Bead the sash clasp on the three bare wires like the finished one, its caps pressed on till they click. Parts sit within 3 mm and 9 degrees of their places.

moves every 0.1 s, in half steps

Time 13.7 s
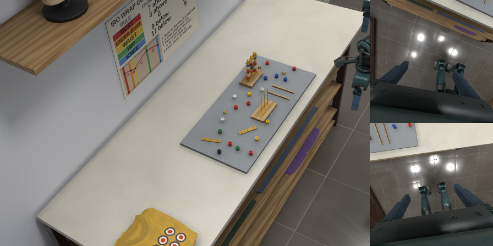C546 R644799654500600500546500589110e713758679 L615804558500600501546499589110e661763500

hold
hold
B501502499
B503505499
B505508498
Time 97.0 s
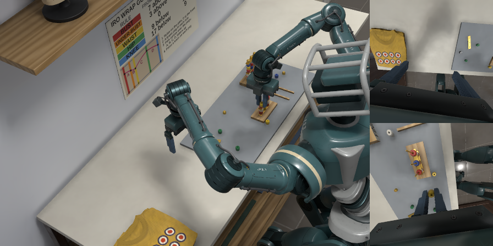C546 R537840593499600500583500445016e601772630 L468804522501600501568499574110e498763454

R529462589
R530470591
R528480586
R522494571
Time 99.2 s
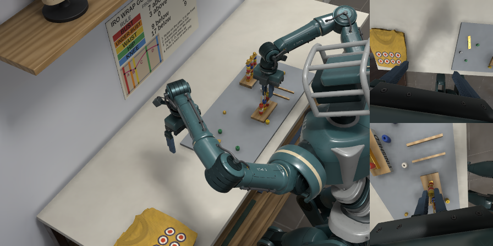C546 R545852617500600500583500445016e616782639 L468804522501600501568499574110e498763454

hold
hold
hold
R500494500
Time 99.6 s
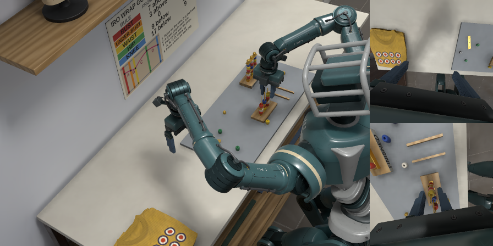C546 R545852617500600500583500445031e616782639 L468804522501600501568499574110e498763454

R500466500
R499434504
R502420529500492500500e517472488
R507424556499484498500
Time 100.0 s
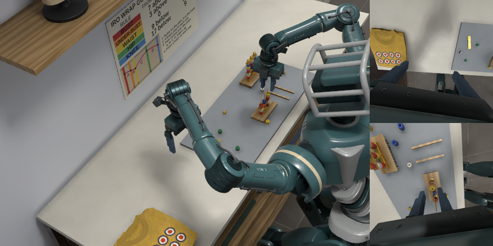C546 R545841619500600500584500446031e618779638 L468804521501600501568499574110e498763454

R510446587499478498500
R511472603502476499500
R512492614502474499500
R512500615500474500500
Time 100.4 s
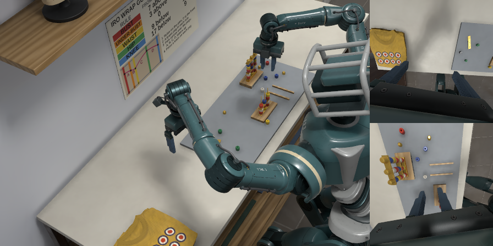C546 R547833637500600500591500459031e622781639 L468804522501600501568499574110e498763454

R512508615500474500500
R512516614502474499500e494518508
R512524614502474499500e487518506
R510532610502474499500
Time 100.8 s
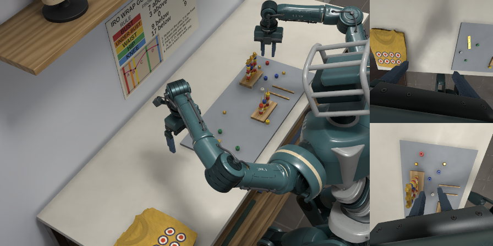C546 R550836663500600499598500478031e622786641 L468804522500600501568499574110e498763454

R509546606502474499500
R508560594502474501500
R506580574502476501500
R502592549502478499500
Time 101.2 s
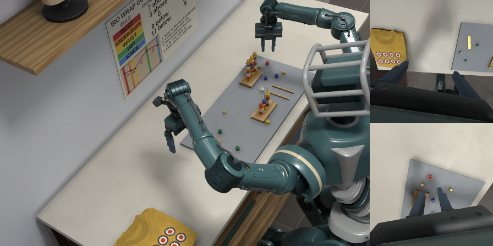C546 R553848683500600500600500496031e617794643 L468804522501600501568499574110e498763454

R499586523500486500500
R498564507
R500536500
hold
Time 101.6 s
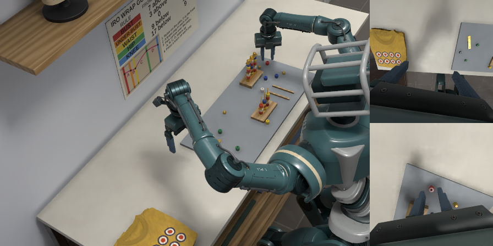C546 R553862686500600500600500502031e615800644 L468804522501600501568499574110e498763454

hold
hold
hold
R500518500
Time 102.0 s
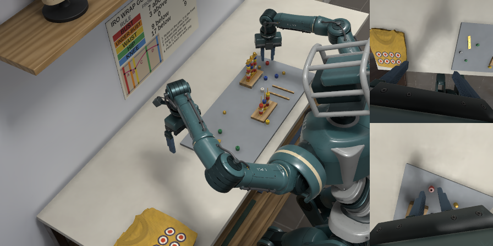C546 R553862686500600500600500502031e615800644 L468804522501600501568499574110e498763454

R498534501
R500534500
R500520500
R500508500
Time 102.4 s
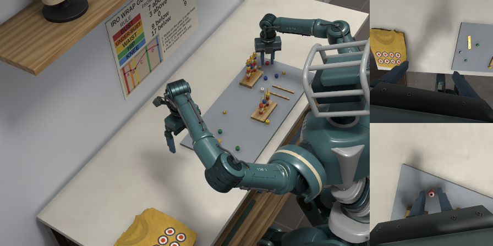C546 R553868686500600500600500502031e615803645 L468804522501600501568499574110e498763454

hold
hold
R500500500500500500469
hold
hold
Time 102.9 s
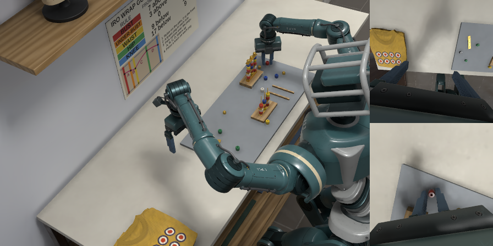C546 R553868686500600500600500502018e615803645 L468804522501600501568499574110e498763454

hold
hold
hold
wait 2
R500466500
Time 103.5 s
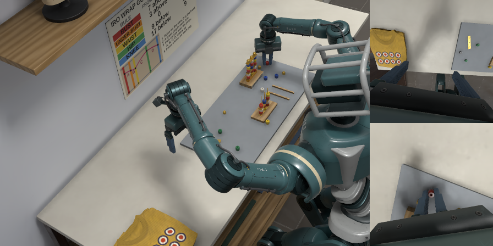C546 R553868686500600500600500502016e615803645 L468804522501600501568499574110e498763454

R499432498e502462493
R498406488500506500500e506454492
R496404474500514500500e510454491
R493414448500520500500
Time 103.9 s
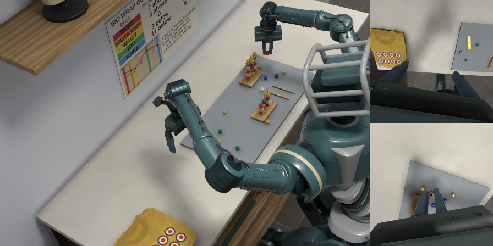C546 R552849682500600500600500496016e616795643 L468804522501600501568499574110e498763454

R489430424500522500500
R488446405499522498500
R488458397499524498500
R484470394500524500500
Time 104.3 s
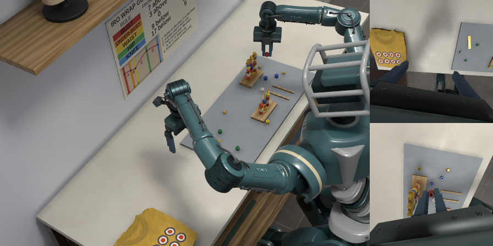C546 R549838662500600501598500479016e621787642 L468804522501600501568499574110e498763454

R484476392498524501500
R484482392498524501500e499472490
R483486390498524501500e492470488
R485490388498524501500e485472486
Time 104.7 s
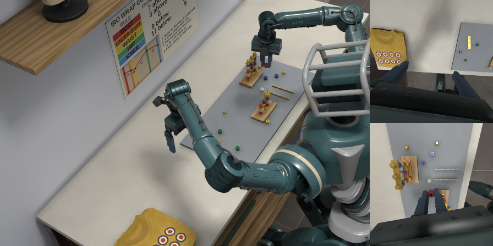C546 R546835640500600501593500463016e621782640 L468804522501600501568499574110e498763454

R483492388498524501500
R484496392500524500500
R484500394498524501500
R489504416498518501500
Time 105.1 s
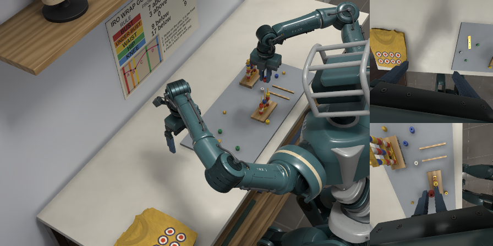C546 R542834617500600500586500448016e616777636 L468804522501600501568499574110e498763454

R492506440498514501500
R495506470
hold
hold
R500500500
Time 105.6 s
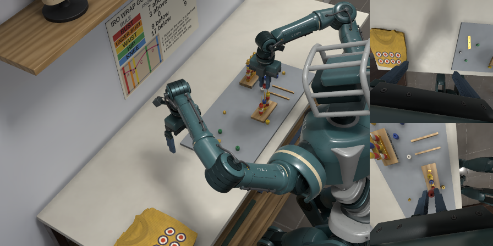C546 R541835612500600500583500444016e613775635 L468804522501600501568499574110e498763454

hold
hold
R500518500e496500499
R500534500
R500536500
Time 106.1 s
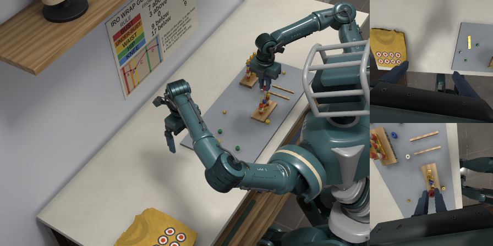C546 R541838612500600500583500445016e612776635 L468804522501600501568499574110e498763454

R501530502
R500542500
R500558500
R500552500
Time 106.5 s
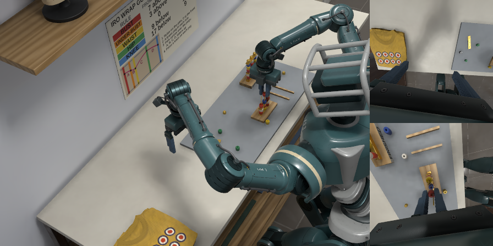C546 R541847612500600500583500444016e611779637 L468804522501600501568499574110e498763454

R500534500
R500516500
hold
hold
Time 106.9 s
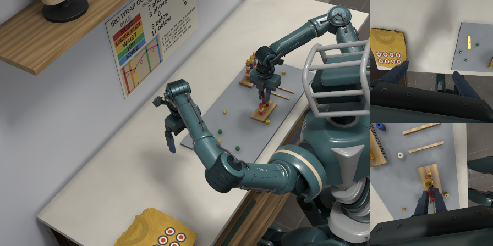C546 R542852612500600500583500444016e610781638 L468804522501600501568499574110e498763454

R500500500500500500515
hold
hold
hold
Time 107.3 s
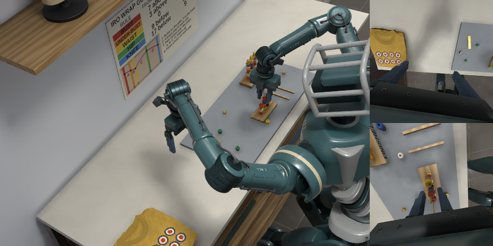C546 R542852612500600500583500444031e610781638 L468804522501600501568499574110e498763454

R500494500
R500464500
R500436500500502500500e509470487
R500434500500514500500
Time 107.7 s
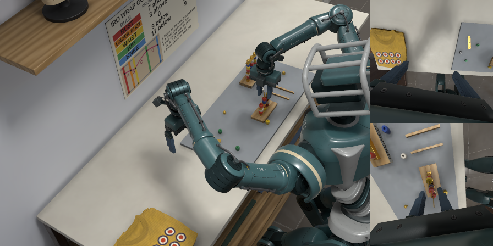C546 R542845612500600500583500444031e611778637 L468804522501600501568499574110e498763454

R499452498500526500500
R500470494500534500500
R501480489500538500500
R502488485500540500500
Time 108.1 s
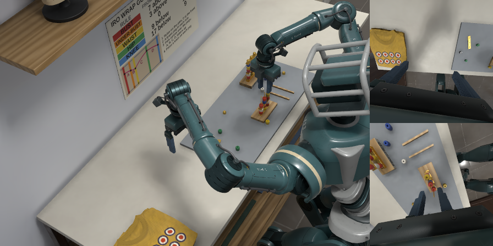C546 R542837611500600500569500427031e612774634 L468804522501600501568499574110e498763454

R501492483500540500500
R501494481500540500500
R502496480500540500500e496480487
R502500480500540500500e498480486
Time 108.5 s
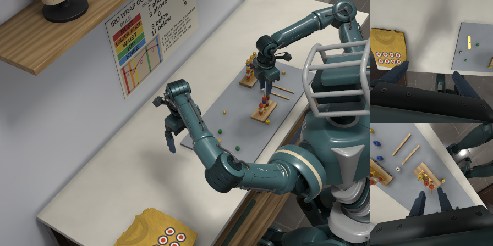C546 R542836607500600500545500411031e611771632 L468804522501600501568499574110e498763454

R502502480500540500500e496482487
R502504480500540500500e495486489
R502506480500540500500e495486489
R501508481500540500500e495488489
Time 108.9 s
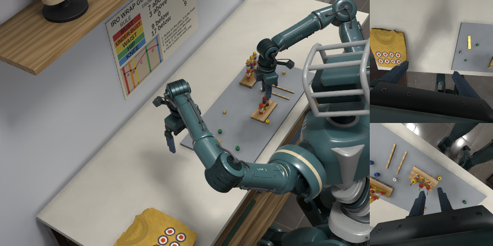C546 R542837603500600500517500401031e611767630 L468804522501600501568499574110e498763454

R501508483498540501500e494488487
R501510483498540501500
R503512482500538500500
R502512485500538500500
